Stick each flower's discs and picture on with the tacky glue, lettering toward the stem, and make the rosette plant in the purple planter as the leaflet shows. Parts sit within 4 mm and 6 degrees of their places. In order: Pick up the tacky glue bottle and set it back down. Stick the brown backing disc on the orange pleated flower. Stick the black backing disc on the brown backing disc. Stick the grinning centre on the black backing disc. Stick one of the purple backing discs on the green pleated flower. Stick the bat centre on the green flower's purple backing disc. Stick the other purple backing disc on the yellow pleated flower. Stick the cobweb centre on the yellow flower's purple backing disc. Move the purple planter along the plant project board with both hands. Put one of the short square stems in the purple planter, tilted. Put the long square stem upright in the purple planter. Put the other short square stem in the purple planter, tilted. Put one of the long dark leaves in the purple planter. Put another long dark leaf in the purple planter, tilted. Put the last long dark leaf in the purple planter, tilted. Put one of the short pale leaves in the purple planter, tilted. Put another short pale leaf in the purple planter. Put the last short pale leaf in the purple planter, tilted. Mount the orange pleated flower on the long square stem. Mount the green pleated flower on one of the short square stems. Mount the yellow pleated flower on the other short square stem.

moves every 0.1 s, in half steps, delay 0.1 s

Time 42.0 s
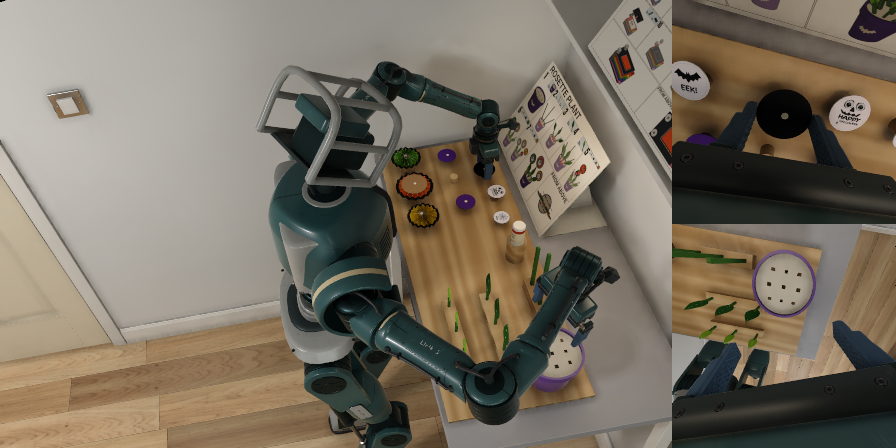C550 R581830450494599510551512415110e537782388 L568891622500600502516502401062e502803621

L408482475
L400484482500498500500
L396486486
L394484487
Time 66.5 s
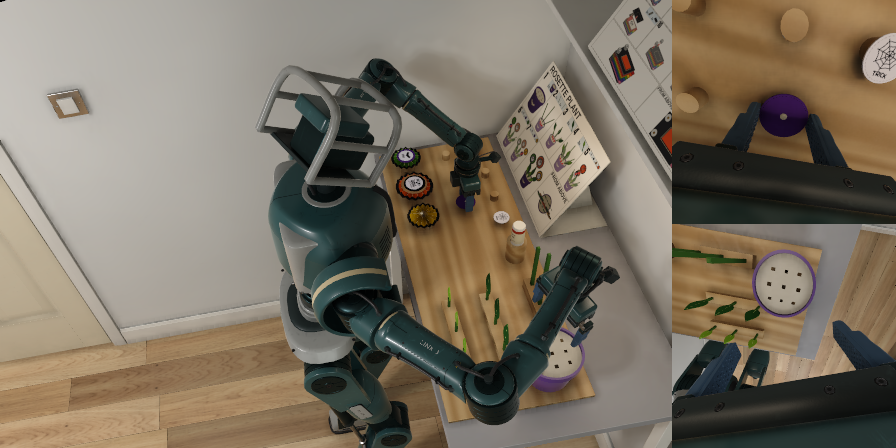C550 R581830450494599510551511415110e537782388 L553896595500600501515501401055e497802625

L487474496e490480507
L466464486e472478515
L442462478e452482520
L420462472e439484522
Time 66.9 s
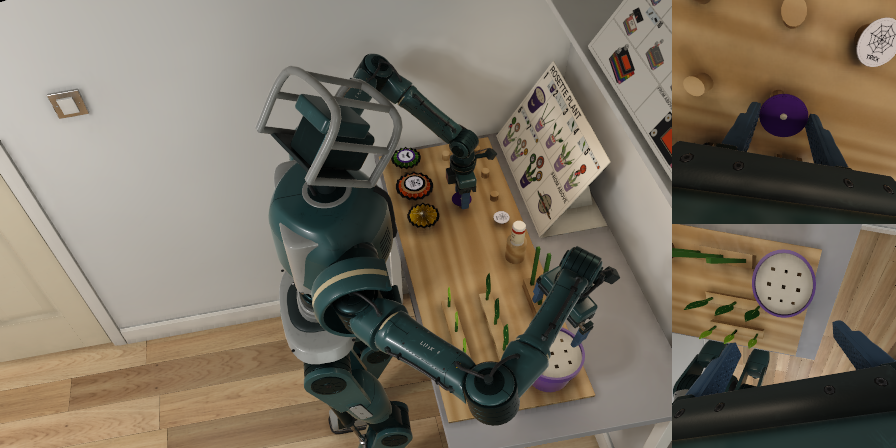C550 R581830450494599510551512415110e537782388 L549890593500600501515501401055e494800626

L410466466500498500500e438488519
L407482460e445492515
L411498458
L431510466501502502500
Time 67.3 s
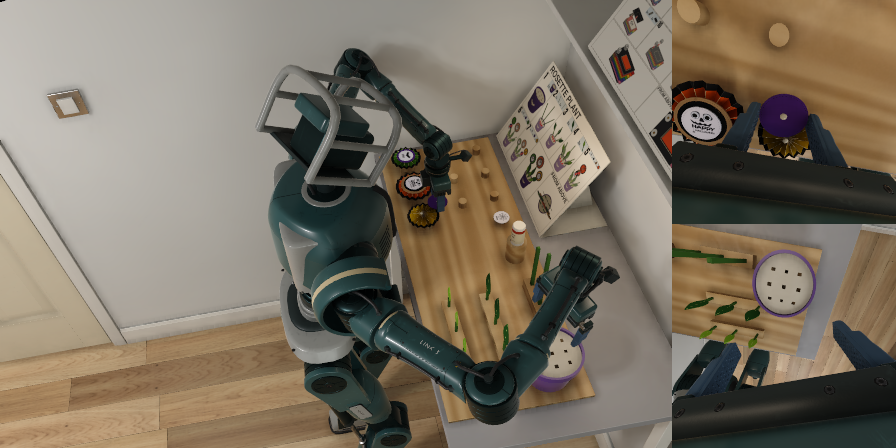C550 R581830450494599510551512415110e537782388 L530885586501600501516501401055e481797630

L451512476
L477510487
hold
L500502500
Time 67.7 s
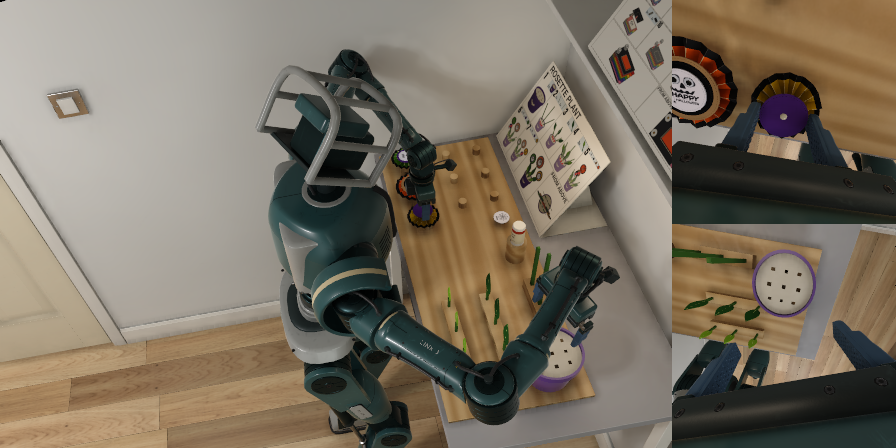C550 R581830450494599510551511415110e537782388 L522887581500600502515502401055e478798631

hold
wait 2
L500510500
L502518499
L501516497
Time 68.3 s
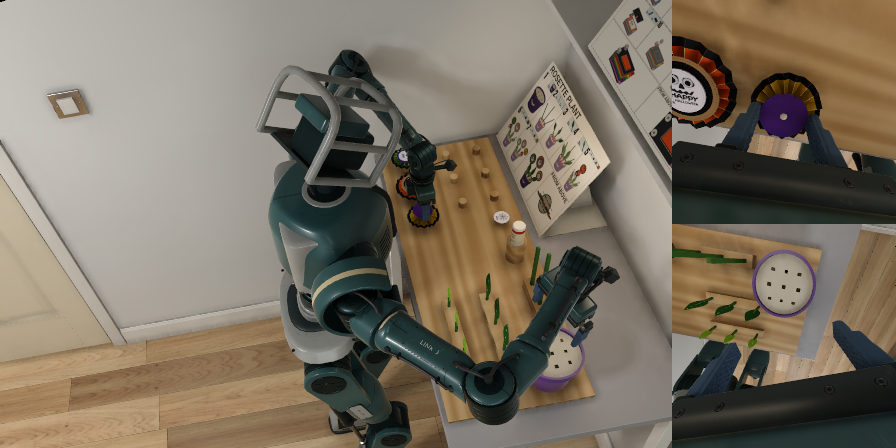C550 R581830450494599510551511415110e537782388 L522887582500600502515502401055e478798631

L500506500498500501503
hold
L500498500
L502486499
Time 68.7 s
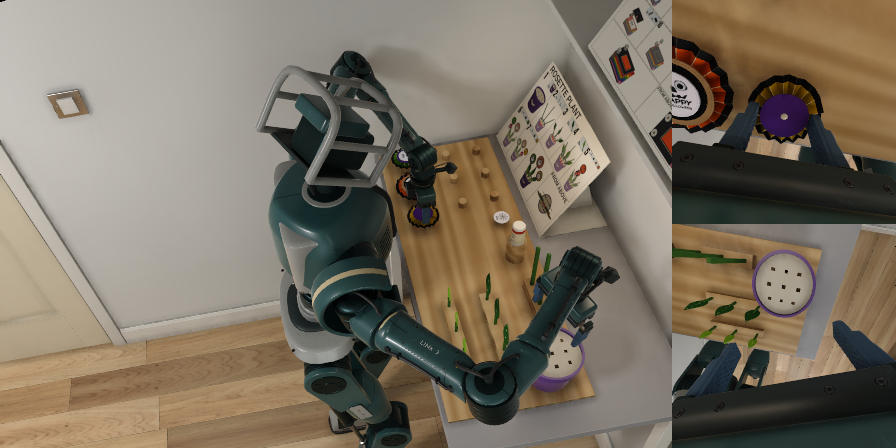C550 R581830450494599510551511415110e537782388 L522889581500600501515501401058e479799631

L506474499
L525476501
L551486498
L580496497
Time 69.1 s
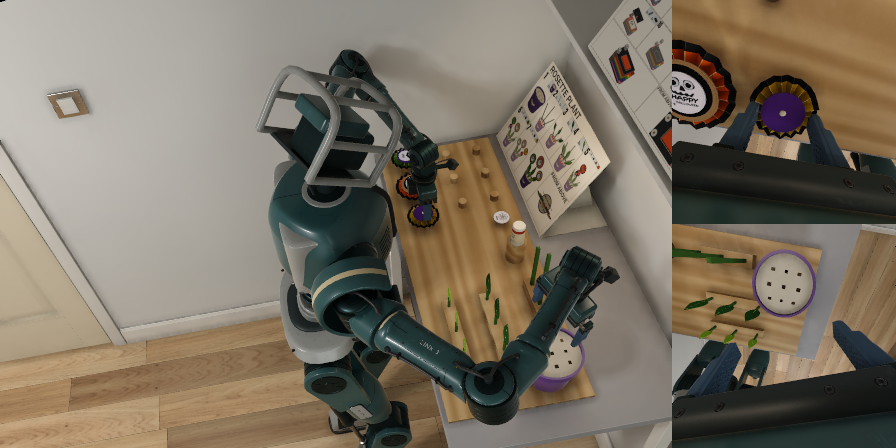C550 R581830450494599510551511415110e537782388 L524886581500600501515501401058e479798631

L598500494
L604504491e585502469
L605508490e584502466
L607510490e581506460
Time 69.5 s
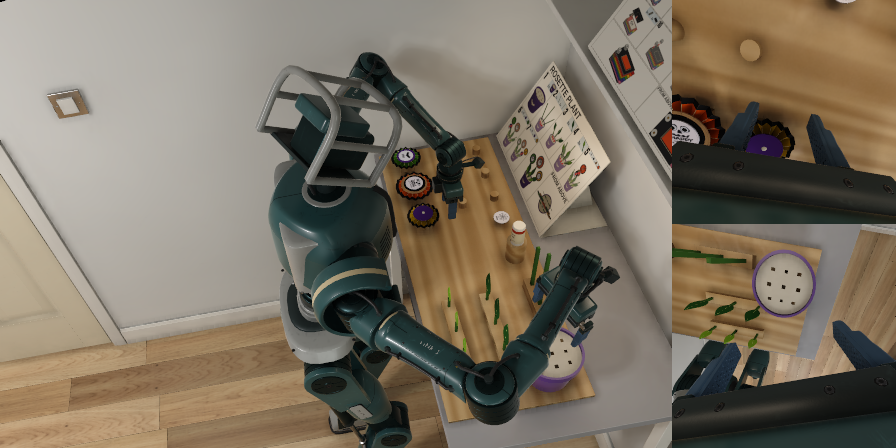C550 R581830450494599510551511415110e537782388 L543885580499600501515501401058e493799626

L603510490e573512458
L604508491e572514452
L597508495e565516451
L578508498e549514459
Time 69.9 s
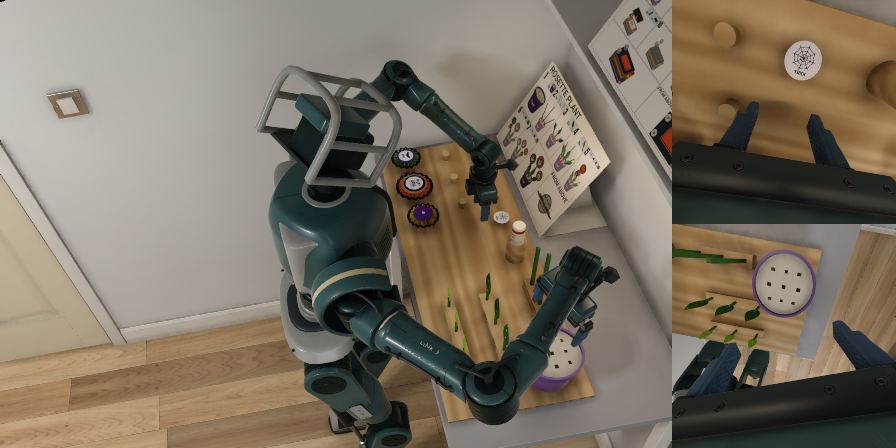C550 R581830450494599510551511415110e537782388 L564887578499600501515501401058e510801617

L552510500e529508474
L525508501
L510502502
hold
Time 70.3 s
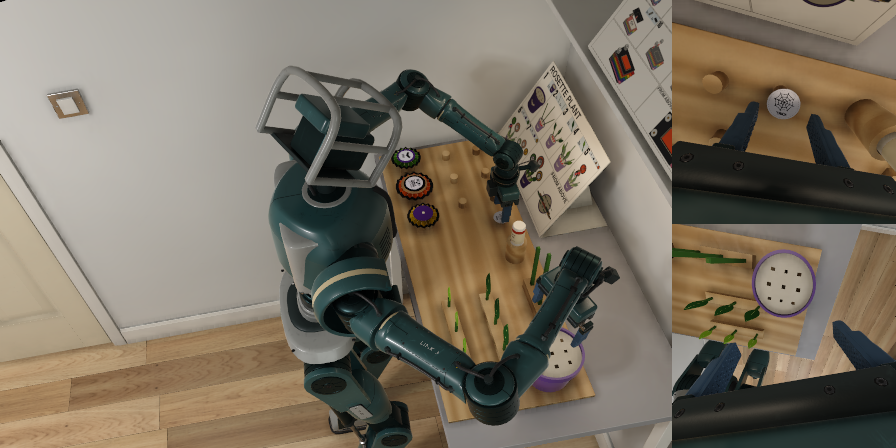C550 R581830450494599510551511415110e537782388 L576889578499600501515501401058e517803611

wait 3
L498500501
hold
L498500501
hold
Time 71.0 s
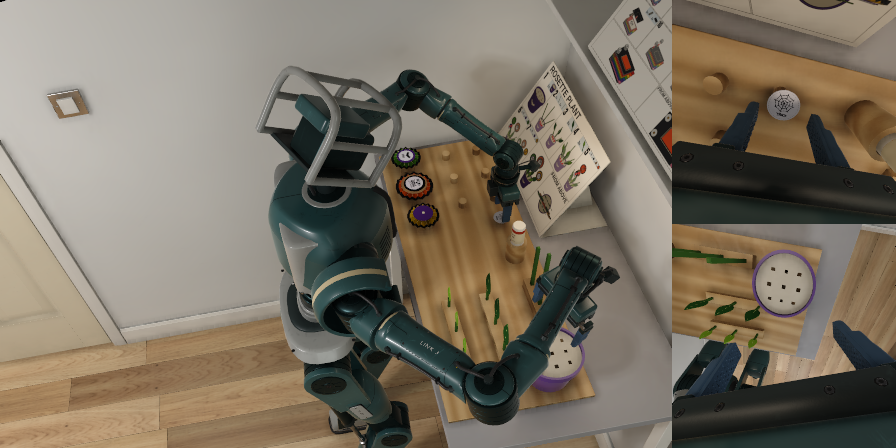C550 R581830450494599510551511415110e537782388 L576889578500600501515501401058e517803611

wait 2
L500514500
L501528502
L501536502
L503530501
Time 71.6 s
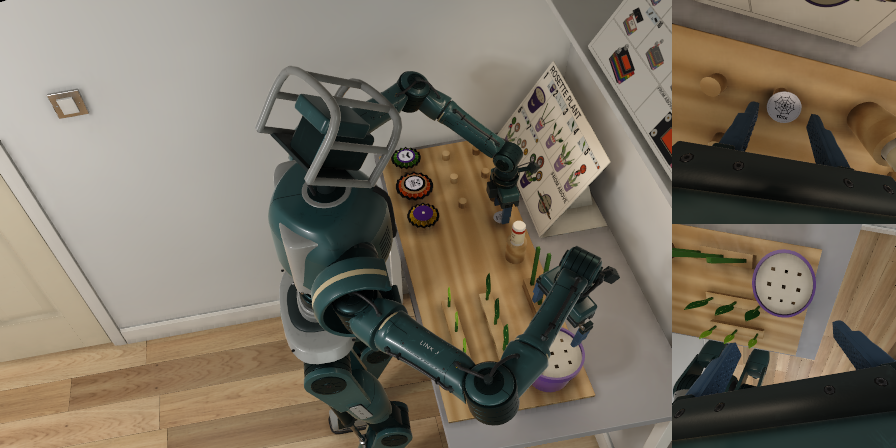C550 R581830450494599510551511415110e537782388 L576892578500600501515501401058e517804610

L502518499
hold
hold
L500500500502502499483
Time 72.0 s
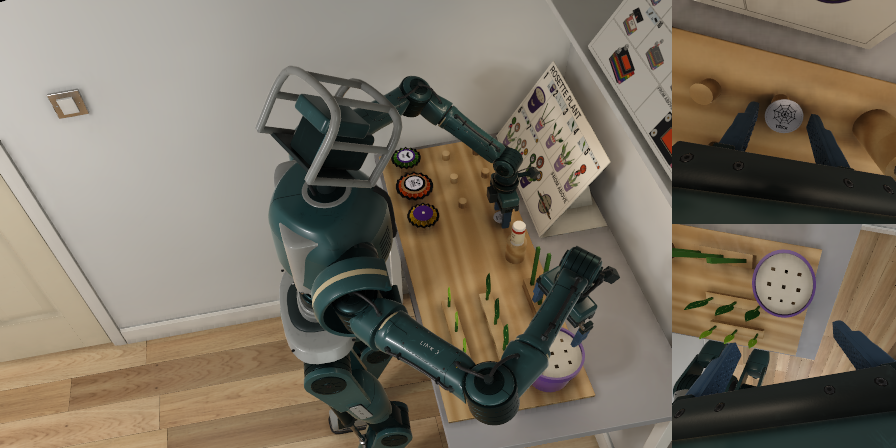C550 R581830450494599510551511415110e537782388 L577896579500600501515501401058e518807609

hold
L500500500500500500500
hold
L498498501
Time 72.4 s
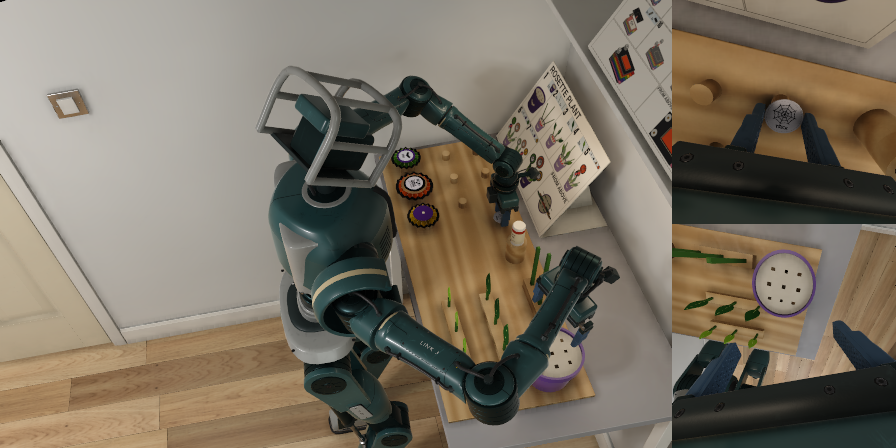C550 R581830450494599510551511415110e537782388 L577896578500600502514502401043e518806609

L496490500
L487480500
L464476501
L437478505
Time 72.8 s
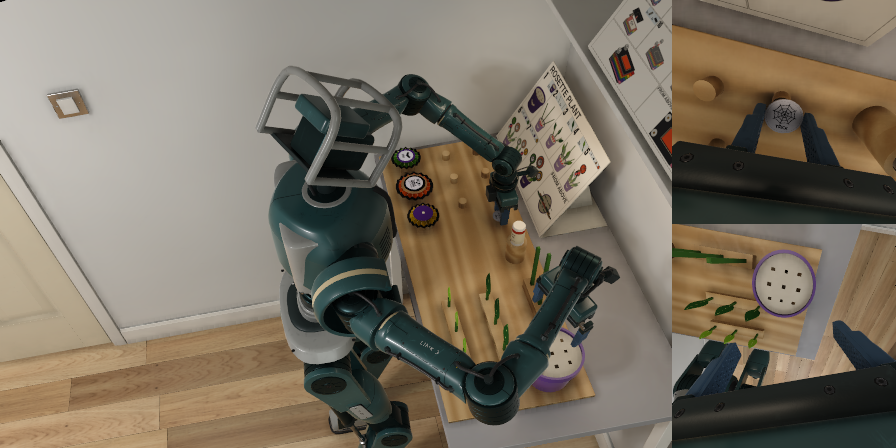C550 R581830450494599510551511415110e537782388 L575894578500600502515502401043e517805610

L416480507498498501500e445478546
L404476509e435472549
L401472509498498501500
L398474508
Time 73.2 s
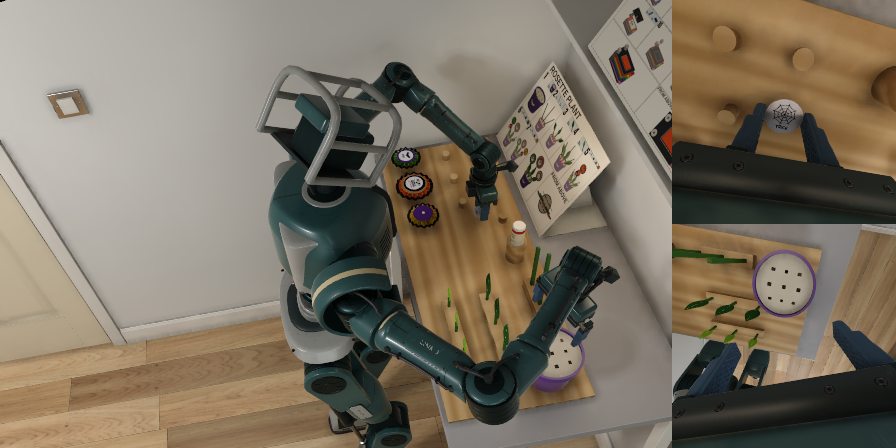C550 R581830450494599510551512415110e537782388 L560889580500600501515501401043e506801619

L397480506
L396486504
L399494505503500501500
L405502504502502499500
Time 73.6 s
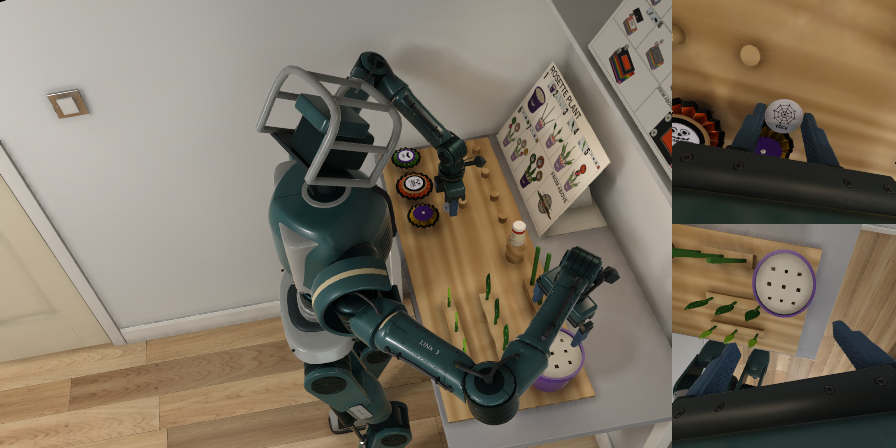C550 R581830450494599510551512415110e537782388 L539885581500600500516500401043e490798628

L427508502
L451512501
L477510499
L493504499
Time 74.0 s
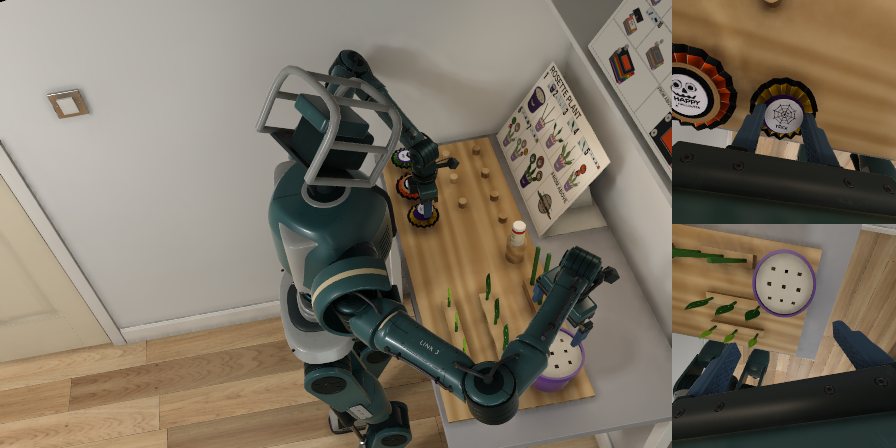C550 R581830450494599510551512415110e537782388 L523886581501600501515501401043e477798631

hold
hold
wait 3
L503500501
hold
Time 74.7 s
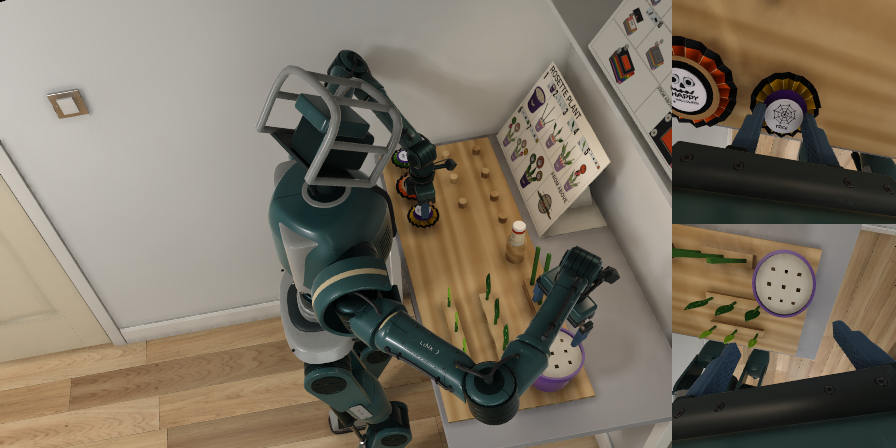C550 R581830450494599510551511415110e537782388 L522886581500600501515501401043e477798631

hold
hold
L497508499
L497516499
L497514499
